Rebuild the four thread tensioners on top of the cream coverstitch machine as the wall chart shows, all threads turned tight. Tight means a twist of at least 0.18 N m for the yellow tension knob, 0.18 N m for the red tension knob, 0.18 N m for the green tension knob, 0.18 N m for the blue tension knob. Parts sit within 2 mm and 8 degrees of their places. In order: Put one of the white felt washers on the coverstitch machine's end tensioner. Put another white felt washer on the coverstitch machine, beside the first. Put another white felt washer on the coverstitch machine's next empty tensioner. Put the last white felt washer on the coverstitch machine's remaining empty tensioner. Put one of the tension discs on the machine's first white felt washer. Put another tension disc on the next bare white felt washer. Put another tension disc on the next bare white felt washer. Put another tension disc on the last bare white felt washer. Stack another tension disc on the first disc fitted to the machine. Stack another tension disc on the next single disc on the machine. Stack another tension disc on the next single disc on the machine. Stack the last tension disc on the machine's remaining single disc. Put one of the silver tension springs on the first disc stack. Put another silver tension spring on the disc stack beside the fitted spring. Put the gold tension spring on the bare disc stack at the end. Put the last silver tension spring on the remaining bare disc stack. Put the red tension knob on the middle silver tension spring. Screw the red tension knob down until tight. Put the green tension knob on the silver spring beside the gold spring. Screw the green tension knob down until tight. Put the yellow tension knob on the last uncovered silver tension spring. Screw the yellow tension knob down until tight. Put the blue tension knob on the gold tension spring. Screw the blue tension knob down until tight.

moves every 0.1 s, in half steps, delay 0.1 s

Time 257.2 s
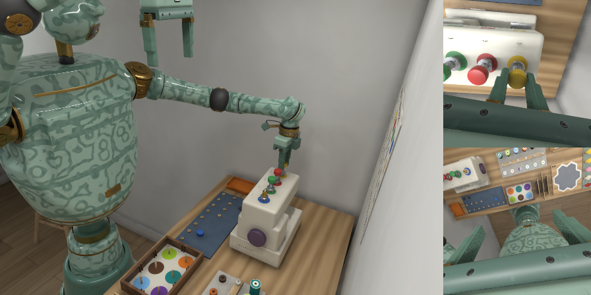C527 R476536418505600497450500413110e413510389 L563644494500600500569500572027e502595531

L498502502500528500500
hold
hold
L498502502500500500510
L498502502500500500509
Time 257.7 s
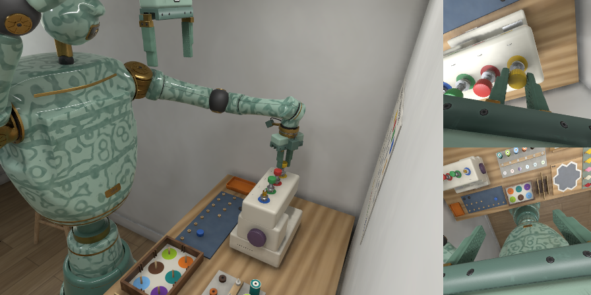C527 R475536417505600497450500413110e413510389 L563644494500600500588500548027e501596531

hold
L498498500
L498498500500494500500
L498498500500456500500
L500498500500414502500
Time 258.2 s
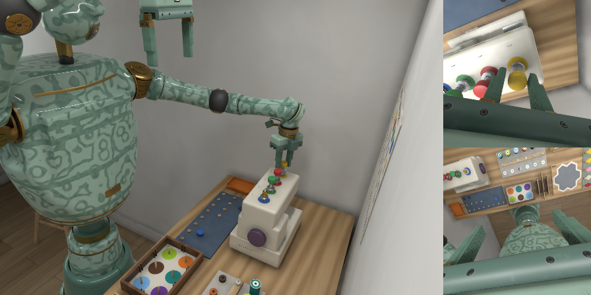C527 R476536418505600497450500413110e413510389 L562645494500600500587500549036e501596531

L500498500500392502500
L500500500500388502500
L498500500500388500500e503486508
L498498500500388500500
L498498500500390502500
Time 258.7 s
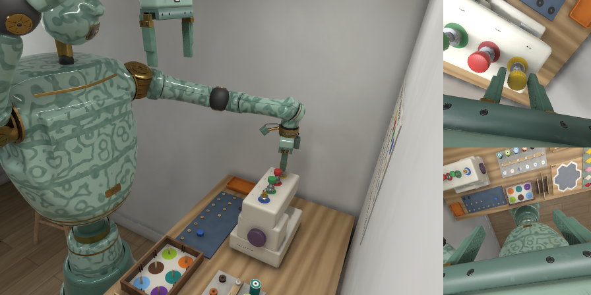C527 R476536418505600497450500413110e413510389 L563645494500600500514500599036e502594532

L500498500498388502500
L500500500500388502500
L498500500500388502500
L498498500500388502500
L498498502500388502500
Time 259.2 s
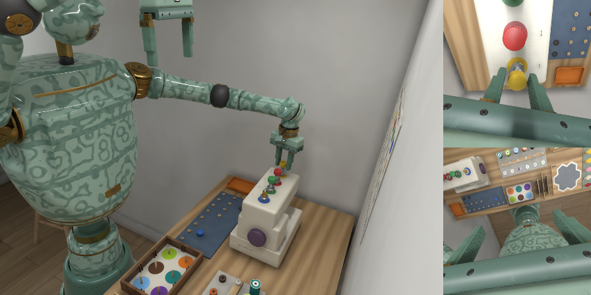C527 R476536418505600497450500413110e413510389 L563645494500600500422500563036e502591533

L500498500500388502500
L500498500500388500500
L498500500500388500500
L498500500500388502500
L500498500498388502500
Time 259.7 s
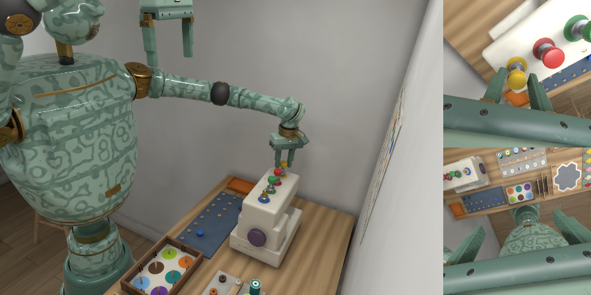C527 R476536418505600497450500413110e413510389 L563644494501600500406501467036e502589534

L500498500498388502500
L498498502500388502500
L498498500500388502500
L500498500500388500500
L498500500500388502500
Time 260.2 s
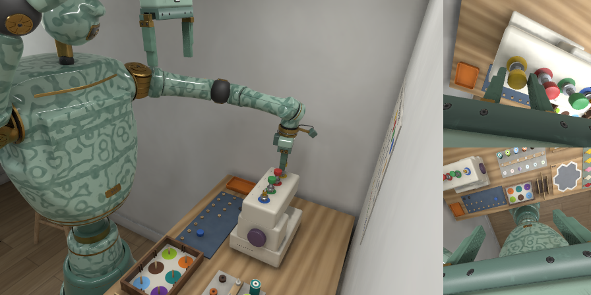C527 R476536418505600497450500413110e413510389 L563644494500600500480500402036e503587534

L498500500500390502500e502486500
L500498500500388500500
L500498500500388500500
L498498500498386502500
L498500500498388502500
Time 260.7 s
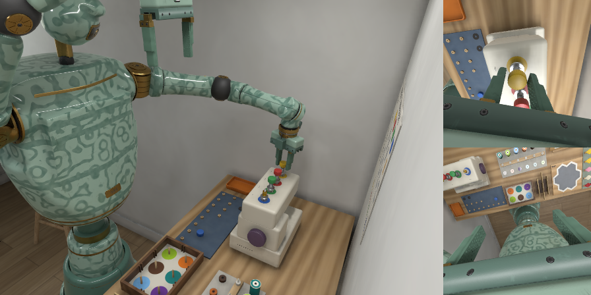C527 R476536418505600497450500413110e413510389 L563644494500600500580500440036e503584534

L500500500500396500500
L500498500500434500500
hold
L498498500500496500500
hold
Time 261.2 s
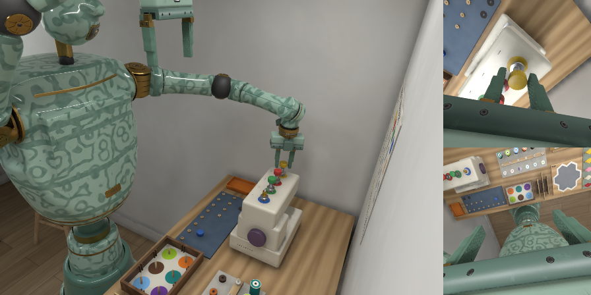C527 R476536418505600497450500413110e413510389 L563644494500600500600500496036e503583534

hold
L500498500500502500481
hold
hold
hold
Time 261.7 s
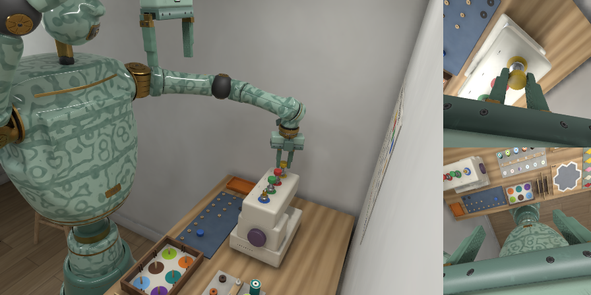C527 R476536418505600497450500413110e413510389 L563644494500600500600500495027e503583534

L498500500500506500500
L498500500500544500500
L498500500500586498500
L498500500500608498500
L498498500500612498500
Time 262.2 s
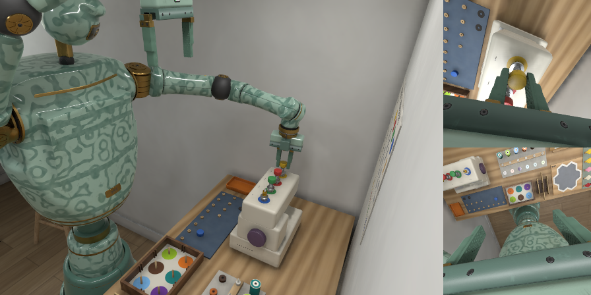C527 R476536418505600497450500413110e413510389 L563644494500600500590500455027e503584534

L498498500500610498500
L498498500500610498500
L498498500500610498500e498502502
L498498500498612498500
L498498500498612498500
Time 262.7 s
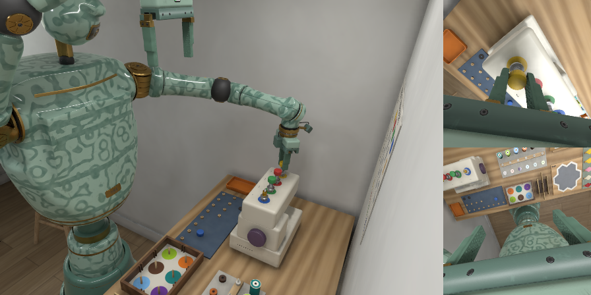C527 R476536418505600497450500413110e413510389 L563644494500600500510500400027e503586534

L498498500500612498500
L498498500500612498500
L498498500500612498500
L498498500500610498500
L498498500500612498500
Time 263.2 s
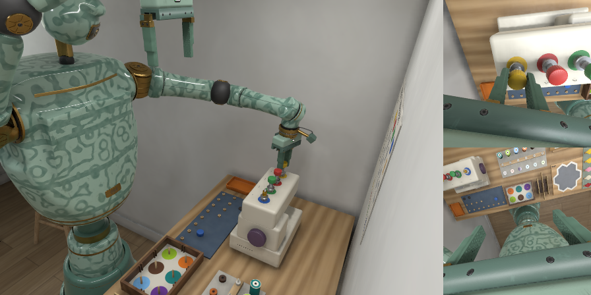C527 R476536418505600497450500413110e413510389 L563644494500600500420500440027e503588534

L498498500498612498500
L498498500498612496500
L498498500500610496500
L498498500500612496500
L498498498500612496500
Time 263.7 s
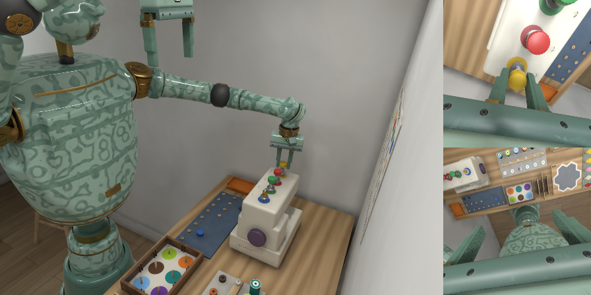C527 R476536418505600497450500413110e413510389 L563645494500600500407500537027e502591533

L498498500500612498500
L498498500498610498500e500502504
L498498500498612498500
L498498500498612498500
L498498500498612498500
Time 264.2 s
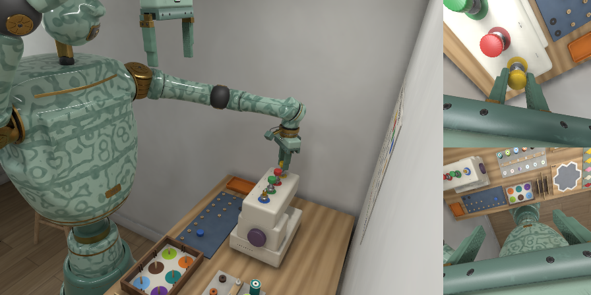C527 R476536417505600497450500413110e413510390 L563645494499600501483499599027e502593532

L498498500498610496500
L498498500498610498500
L498498500500610498500
L498498500500604498500
L498498500500568498500
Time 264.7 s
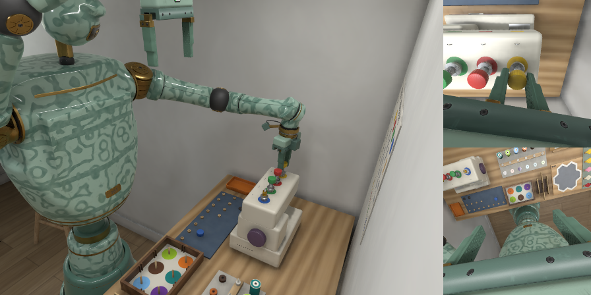C527 R476536418505600497450500413110e413510390 L563645494500600500580500560027e502596531

hold
hold
hold
L498498500500500498510
L498498500500500500509
hold
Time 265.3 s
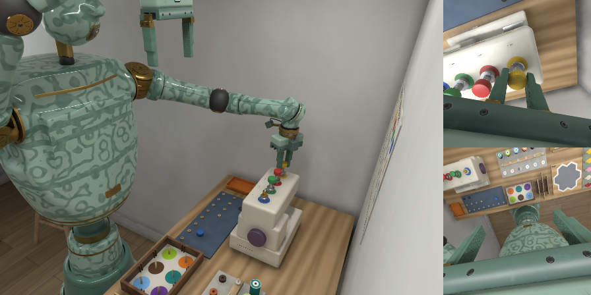C527 R476536418505600497450500413110e413510390 L563645494500600500586500551028e502596531

hold
L500498500500474498500
L500498500500432500500
L498498500500402500500
L498498502500390502500
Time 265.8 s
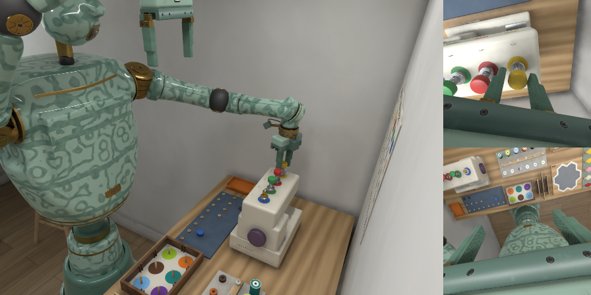C527 R476536418505600497450500413110e413510390 L563644494500600500566500575036e502595532

L500498502498390502500
L500500500498388502500
L498500498500388502500
L498498500500388502500
L500498500500390500500
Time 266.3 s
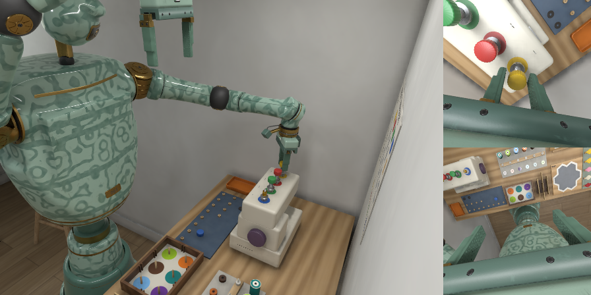C527 R476536418505600497450500413110e413510390 L562645494500600500480500598036e502594532

L500498502500390500500
L498498500500390502500
L498498500500388502500
L498500500500390502500
L500500500500388502500
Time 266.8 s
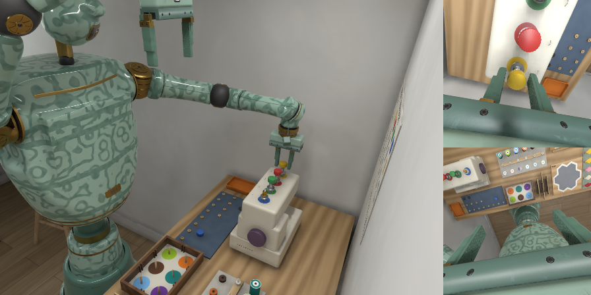C527 R476536418505600497450500413110e413510390 L563644494500600500406500535036e502591533

L500498500500390502500e502486500
L500498500498390502500
L498498500498388502500
L498498500500388502500
L498498500500388502500
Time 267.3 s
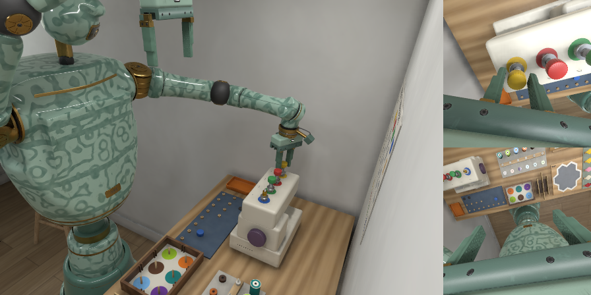C527 R476536418505600497450500413110e413510389 L563644494500600499421500439036e503589534

L500500500500388500500
L500498500500390500500
L498498502500388502500
L498498500498388502500
L500500500498388502500
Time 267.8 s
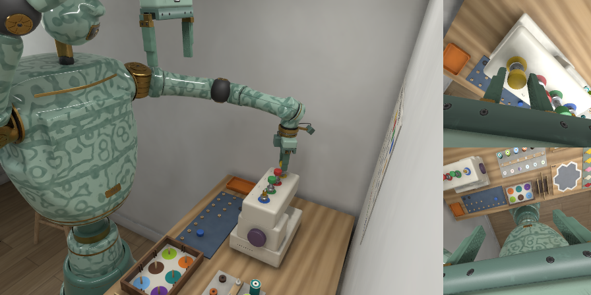C527 R476536418505600497450500413110e413510389 L563644494500600500511500401036e503586534

L500500500500388502500
L498498500500388502500e502484500
L498498500500388500500
L498498500500390500500
L500500500500414500500
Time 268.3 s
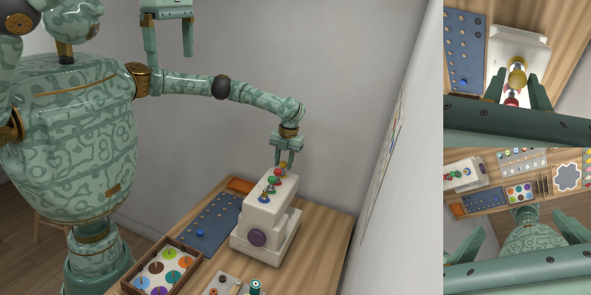C527 R476536418505600497450500413110e413510389 L563644494500600500591500458036e503583534

L500500500500456500500
hold
L498498500
hold
L498498502500502500481
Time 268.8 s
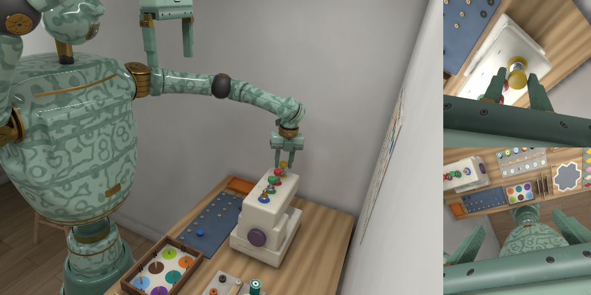C527 R476536418505600497450500413110e413510389 L563644494501600500600500497036e503582534

hold
hold
hold
L498498500500524500500
L498498500500568500500
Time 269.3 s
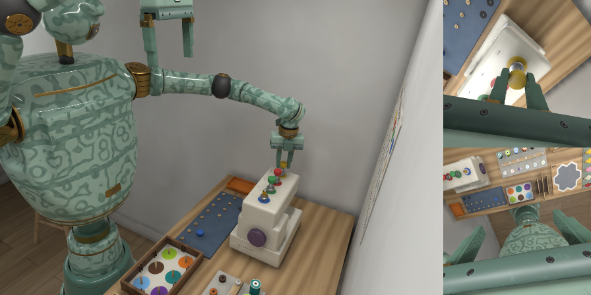C527 R476536418505600497450500413110e413510389 L563644494501600500600499494026e503582535

L498498500500600500500
L498498500500610500500
L498498500500610498500
L498498500500612498500
L498498500500612498500
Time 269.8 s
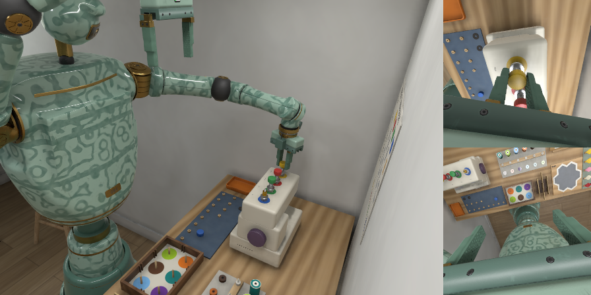C527 R476536418505600497450500413110e413510389 L563644494500600500557500418026e503585534

L498498500500612498500
L498498500500610498500
L498498500500610498500
L498498500500610498500e500502502
L498498500500610498500
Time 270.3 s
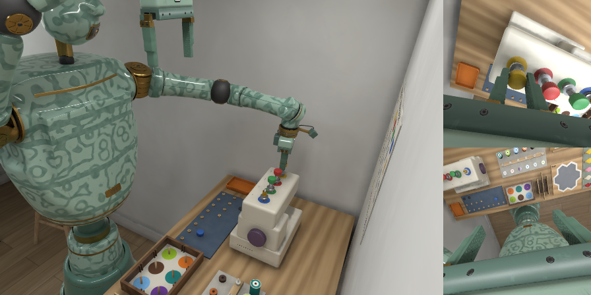C527 R476536418505600497450500413110e413510389 L563644494500600500460500408026e503588534

L498498500500612498500
L498498500500612498500
L498498500500610498500
L498498500500612496500
L498498498498612496500
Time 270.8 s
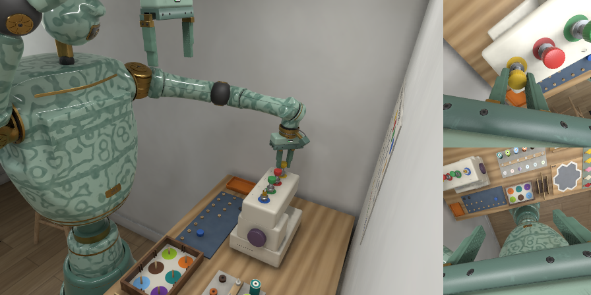C527 R476536418505600497450500413110e413510389 L563645494499600500401499486026e503589533

L498498498500612496500
L498498500500612496500
L498498500500612496500
L498498500498610498500
L498498498498610498500
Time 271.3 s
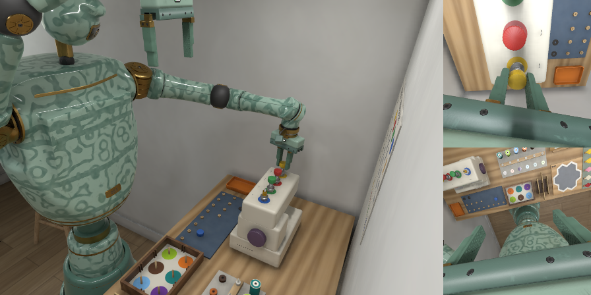C527 R476536417505600497450500413110e413510389 L563645494500600501437499577026e502592533

L498498498498612498500
L498498498498612496500
L498498500498610496500
L498498500498612498500e500502502
L498498500498612500500
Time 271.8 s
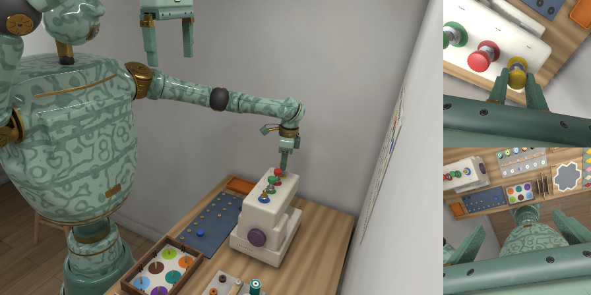C527 R476536418505600497450500413110e413510389 L563645494500600501533499595026e502595532

L498498500500610498500
L498498500500588498500
L498498500500544500500
L498498500500512500500
hold
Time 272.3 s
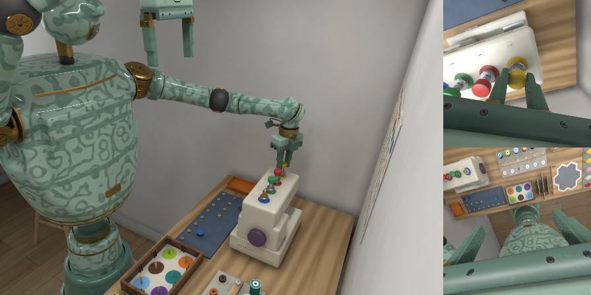C527 R476536418505600497450500413110e413510389 L563645494500600500586500551026e501596531

hold
L498498500500500500510
L498498500500500500509
hold
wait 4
L500498500
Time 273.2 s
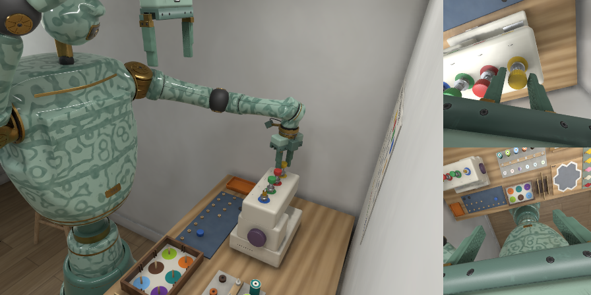C527 R475536418505600497450500413110e413510389 L562645494500600500586500551035e502596531

L500498500500476500500
L498498500498432500500
L498498500498400500500
L500498502500390502500
L500498500500390502500
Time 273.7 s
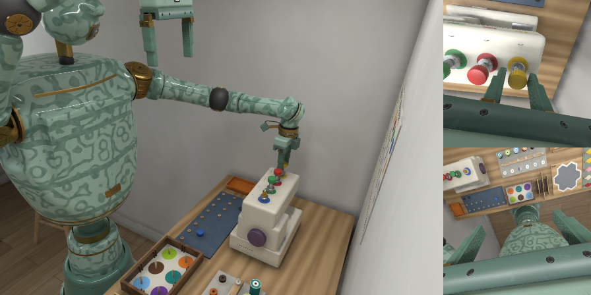C527 R475536418505600497450500413110e413510389 L562644494500600500549500587035e501595532

L500500500500388502500
L498500500500388502500
L498498500500390502500
L498498500500390500500
L500500500500388502500
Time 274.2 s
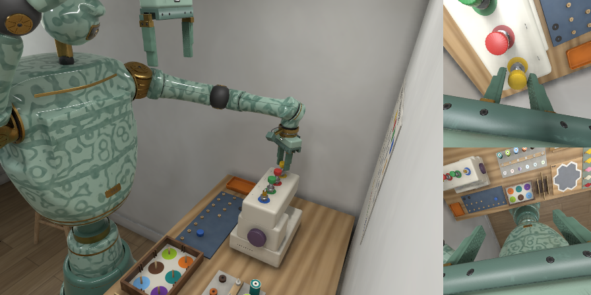C527 R476536418505600497450500413110e413510389 L563644494500600500452500588035e502593533

L500500500500388502500
L498498500500390502500
L498498502500390502500
L498498500500390502500
L500498500500388500500
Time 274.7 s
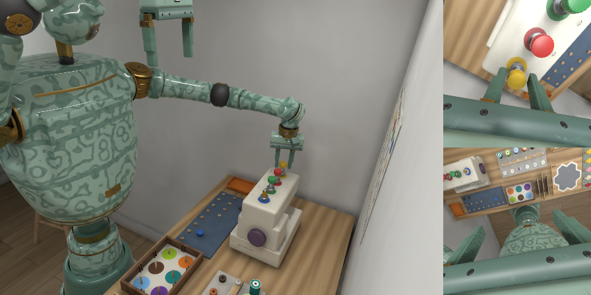C527 R476536418505600497450500413110e413510389 L562644494500600500400500505035e502591533

L500498500500388500500
L498500500500390502500
L498500500498388502500
L500498500498388500500e501484506
L500498500500388502500
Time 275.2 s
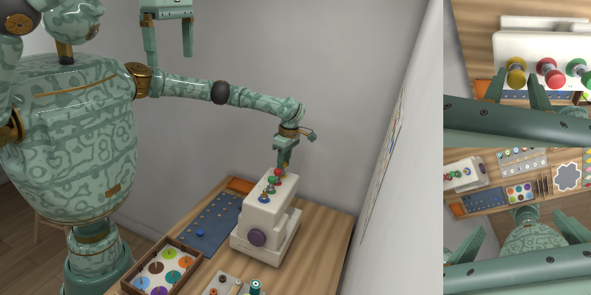C527 R476536418505600497450500413110e413510389 L563645494500600500444500417035e503589534

L498498500500390502500
L498500500500390502500
L500498502500388500500
L498498500500388500500
L498498500498390502500
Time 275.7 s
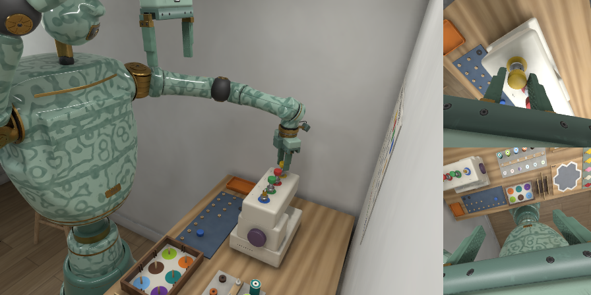C527 R476536418505600497450500413110e413510389 L563644494500600501541500409035e503585534

L500498500498390502500
L500500500500390502500
L498500500500390500500
L498498500500414500500
L498498500500456500500
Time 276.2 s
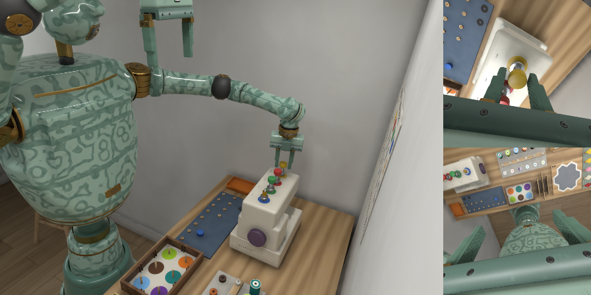C527 R476536418505600497450500413110e413510389 L563645494500600500599500485035e503583534

L500498500
hold
hold
L498500500500500500482
hold
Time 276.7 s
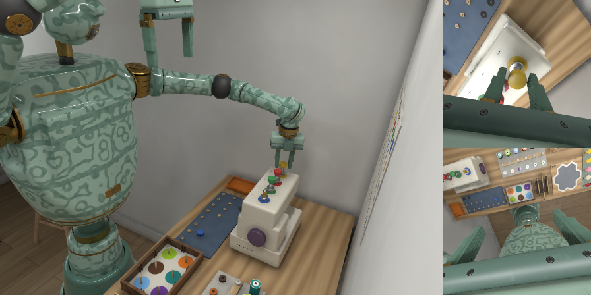C527 R476536418505600497450500413110e413510389 L563644494500600500600500496033e503583534

hold
hold
L498500500500526500500
L498500500500568500500
L498500500500598498500
L498500500500608498500
